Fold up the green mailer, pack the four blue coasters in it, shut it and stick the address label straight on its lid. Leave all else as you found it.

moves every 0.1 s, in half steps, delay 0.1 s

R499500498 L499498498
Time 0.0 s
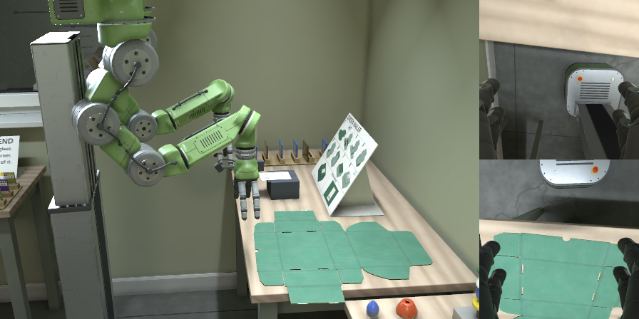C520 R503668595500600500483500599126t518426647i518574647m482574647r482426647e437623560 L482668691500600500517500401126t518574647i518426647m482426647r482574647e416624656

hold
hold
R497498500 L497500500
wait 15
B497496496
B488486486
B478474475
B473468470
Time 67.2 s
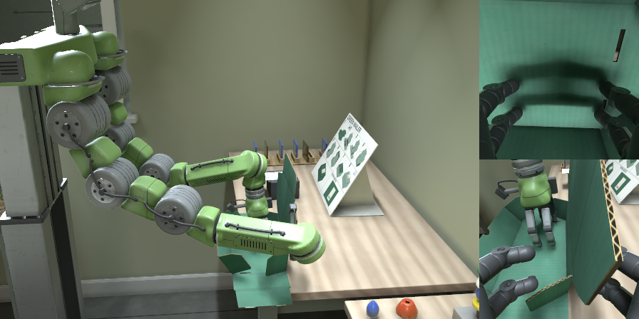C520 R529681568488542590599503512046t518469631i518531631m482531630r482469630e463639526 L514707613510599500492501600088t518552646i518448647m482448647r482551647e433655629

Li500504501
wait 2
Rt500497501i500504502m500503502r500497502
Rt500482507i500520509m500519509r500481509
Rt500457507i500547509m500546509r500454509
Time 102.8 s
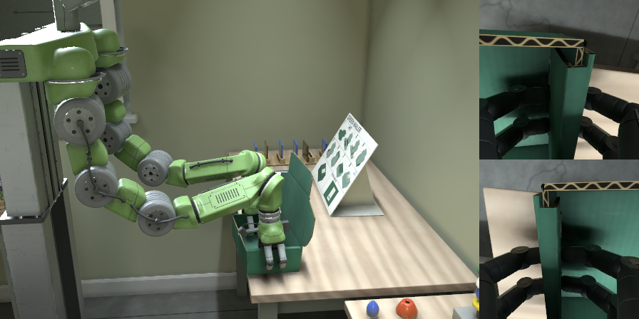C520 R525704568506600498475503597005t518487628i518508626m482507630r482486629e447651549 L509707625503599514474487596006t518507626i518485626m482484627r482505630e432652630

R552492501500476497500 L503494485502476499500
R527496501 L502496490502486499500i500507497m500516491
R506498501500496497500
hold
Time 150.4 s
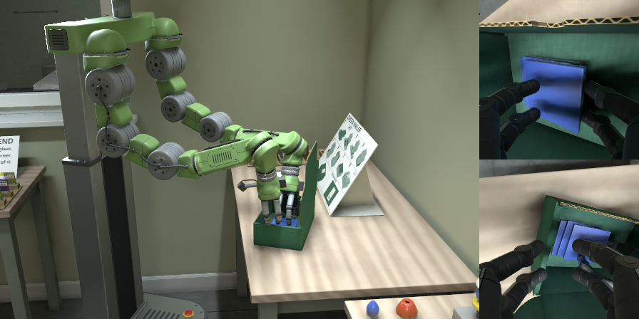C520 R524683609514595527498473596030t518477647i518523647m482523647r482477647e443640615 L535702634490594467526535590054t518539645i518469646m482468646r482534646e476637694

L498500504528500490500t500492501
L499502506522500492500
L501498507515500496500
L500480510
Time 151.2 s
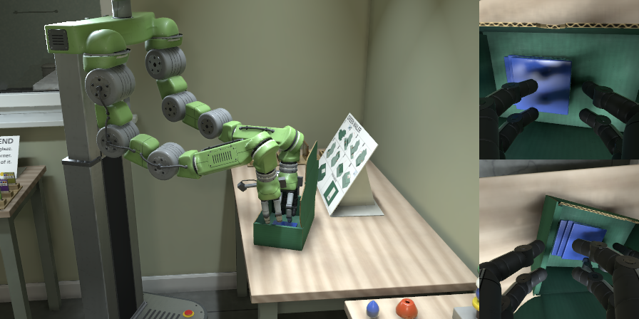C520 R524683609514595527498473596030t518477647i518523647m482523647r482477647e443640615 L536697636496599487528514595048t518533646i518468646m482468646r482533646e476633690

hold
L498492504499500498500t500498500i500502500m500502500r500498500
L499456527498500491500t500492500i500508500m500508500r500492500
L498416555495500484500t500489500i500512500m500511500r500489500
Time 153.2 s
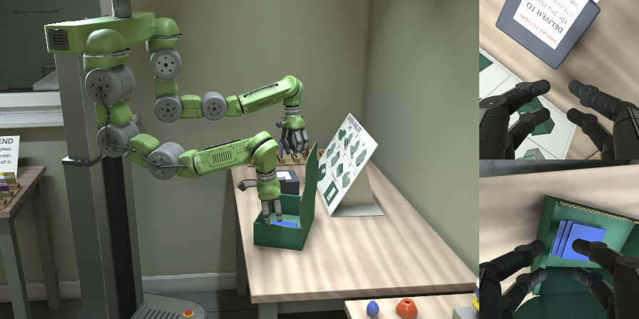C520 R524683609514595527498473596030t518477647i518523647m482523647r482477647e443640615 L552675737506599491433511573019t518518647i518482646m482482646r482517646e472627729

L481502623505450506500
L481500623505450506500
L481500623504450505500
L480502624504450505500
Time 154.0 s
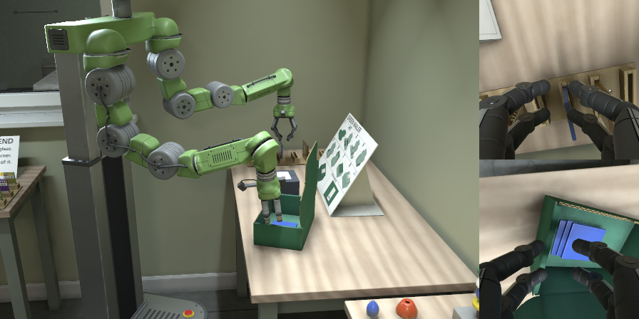C520 R524683609514595527498473596030t518477647i518523647m482523647r482477647e443640615 L544677792501600498400501507019t518518647i518482646m482482646r482518646e478619753

L487500573504472502500
L494496528503488500500
L499496498
hold
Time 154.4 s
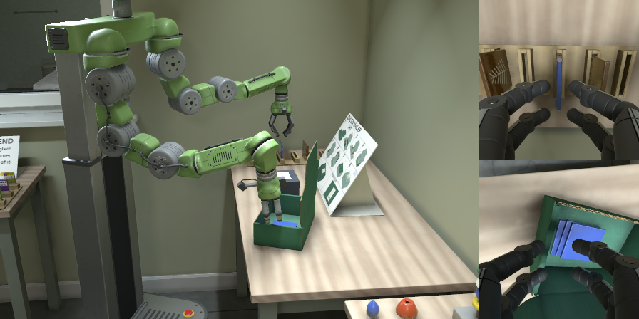C520 R524683609514595527498473596030t518477647i518523647m482523647r482477647e443640615 L543677802500600499400500493019t518518647i518482646m482482646r482518646e479617758

hold
hold
hold
L497498497
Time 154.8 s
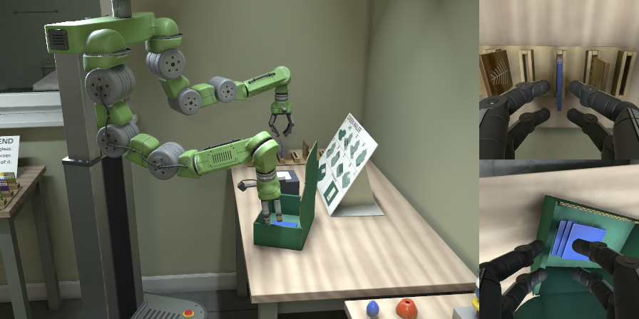C520 R524683609514595527498473596030t518477647i518523647m482523647r482477647e443640615 L543677801500600500400500493019t518518647i518482646m482482646r482518646e479617757

hold
hold
hold
hold
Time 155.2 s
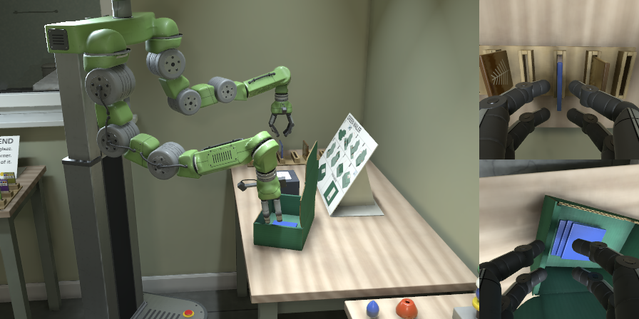C520 R524683609514595527498473596030t518477647i518523647m482523647r482477647e443640615 L543677801500600500400500493019t518518647i518482646m482482646r482518646e479617757

L497532503
L497562505501498502500
L495572504
L498554501t500497500i500502500m500502500r500498500
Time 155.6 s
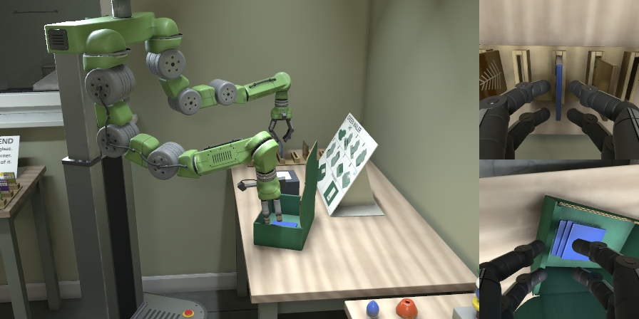C520 R524683609514595527498473596030t518477647i518523647m482523647r482477647e443640615 L543687802499600500400499492019t518518647i518482646m482482646r482518646e480621758

L497530500t500495500i500504500m500504500r500496500
Lt500495500
Lt500495500i500504500m500504500r500496500
Lt500495500i500504500m500504500r500496500
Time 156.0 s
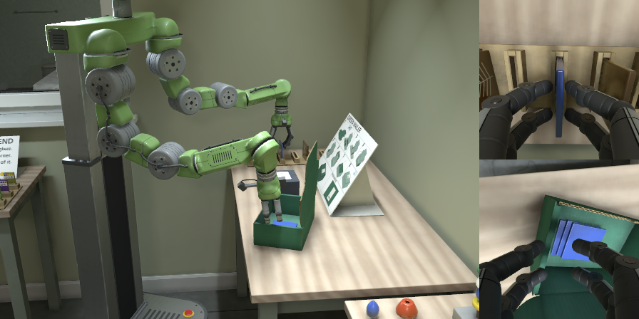C520 R524683609514595527498473596030t518477647i518523647m482523647r482477647e443640615 L543691802499600500400499492010t518512647i518486646m482486646r482514646e480623758

Lt500495500i500504500m500504500r500496500
Lt500495500i500504500m500504500r500496500
Lt500500499i500499500m500504500r500496500
Lt500500499m500499500r500495500
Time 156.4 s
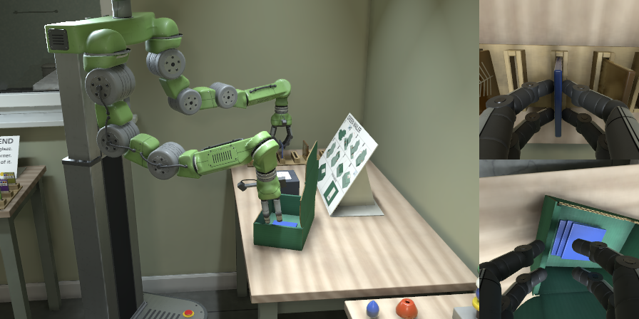C520 R524683609514595527498473596030t518477647i518523647m482523647r482477647e443640615 L543691802499600500400499492005t518509647i518488647m482489647r482510647e480623758

Lt500493497i500508497m500507497r500493497
Lt500483493i500522490m500520490r500480490
Lt500476487i500533481m500532481r500470480
L499496498t500476486i500534479m500534479r500468479
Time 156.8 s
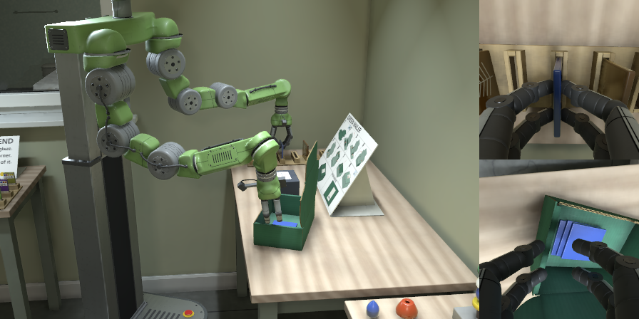C520 R524683609514595527498473596030t518477647i518523647m482523647r482477647e443640615 L543691802499600500400499492001t518507646i518489646m482490646r482508646e480623758

L499480498
L497462497r500470480
L499452498
L498448491
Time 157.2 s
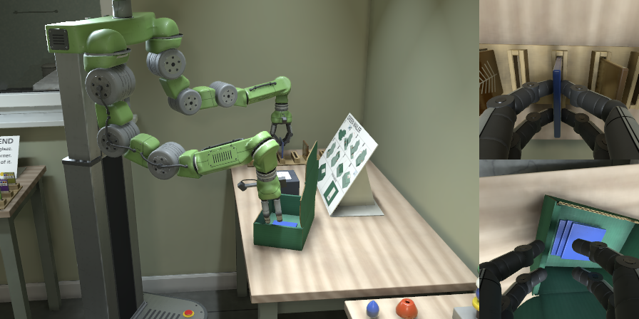C520 R524683609514595527498473596030t518477647i518523647m482523647r482477647e443640615 L543686802500600500400500492001t518506646i518489646m482490646r482507645e480621757

L504440451
L510432407499502498500
L514438378496510495500
L517450368492522493500
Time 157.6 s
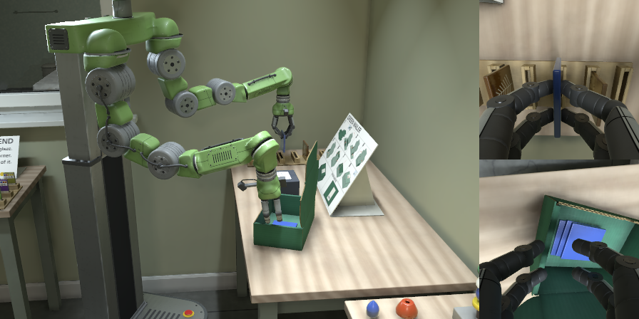C520 R524683609514595527498473596030t518477647i518523647m482523647r482477647e443640615 L545674787501600500400501495001t518506646i518489646m482490646r482507645e477617749

L516468364488534492500
L517478362484544490500e486506454
L517484362481548489500e489508458
L517484362481548487500e491506461
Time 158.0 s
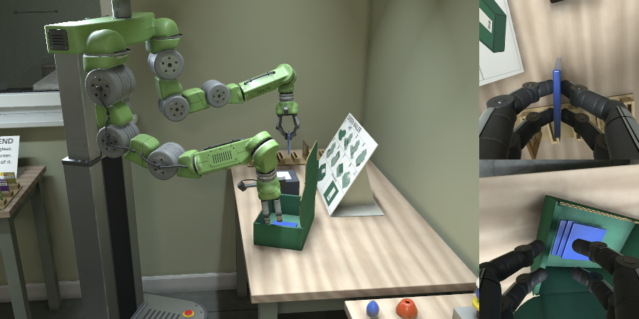C520 R524683609514595527498473596030t518477647i518523647m482523647r482477647e443641615 L549669759507599490403509522001t518506646i518489646m482490646r482507645e473618739

L516484361481548487500e493504462
Re502498499 L512486359481548487500e497510464
L505486360481548487500
L496490359481548487500
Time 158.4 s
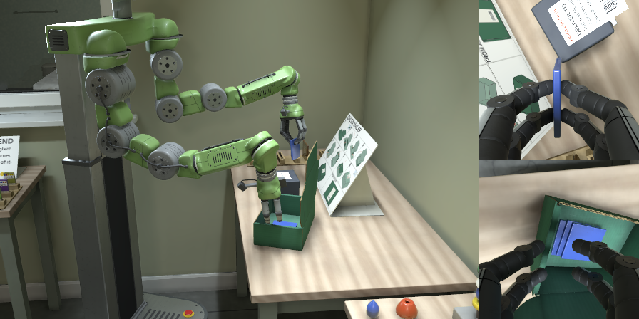C520 R524683609514595527498473596030t518477647i518523647m482523647r482477647e443641615 L552666734510597477414520547001t518506646i518489646m482490646r482507645e472619733

L486492359481548487500
L479496360481548487500i500534479m500532480r500470481
L475496361481550487500
L473498362481550487500
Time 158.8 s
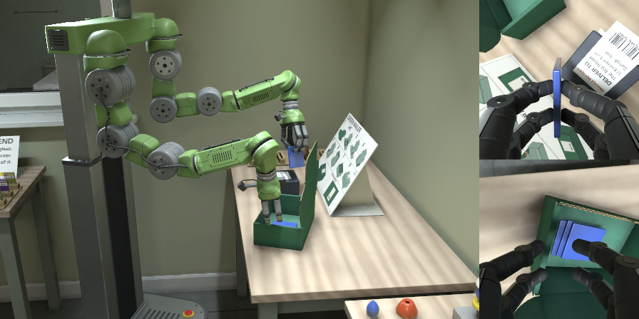C520 R524683609514595527498473596030t518477647i518523647m482523647r482477647e443640615 L549665702508592461440535572001t518506646i518489646m482490646r482507645e468622724

L472498361481548487500
L472502361481548487500
L473508365481548487500
L476516368481550487500
